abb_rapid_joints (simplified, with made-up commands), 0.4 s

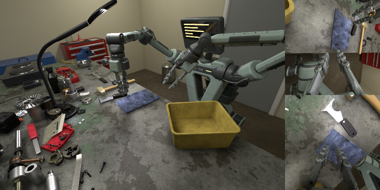R joints 130 13 -125 57 -45 94 -78, 638 -101 985, 0 0 -100, -93 -36 0, 24. L joints -27 136 58 117 -43 53 -99, 455 37 1006, 26 -51 -82, 29 -77 57, 26. Torso joints 218. Camera 928 491 1316, -49 -72 -49, -80 60 -8
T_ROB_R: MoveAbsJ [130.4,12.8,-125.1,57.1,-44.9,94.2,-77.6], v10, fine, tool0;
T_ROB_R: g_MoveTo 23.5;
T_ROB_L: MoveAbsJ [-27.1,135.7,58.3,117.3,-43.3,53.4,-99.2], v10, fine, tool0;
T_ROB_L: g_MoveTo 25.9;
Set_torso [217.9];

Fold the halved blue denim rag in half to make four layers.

T_ROB_R: MoveAbsJ [127.9,8.4,-127.6,50.2,-42.9,93.9,-59.1], v80, fine, tool0;
T_ROB_L: MoveAbsJ [-28.8,140.1,46.7,127.5,-61.9,20.7,-77.4], v300, fine, tool0;
T_ROB_L: g_MoveTo 0.2;
Set_torso [218.9];
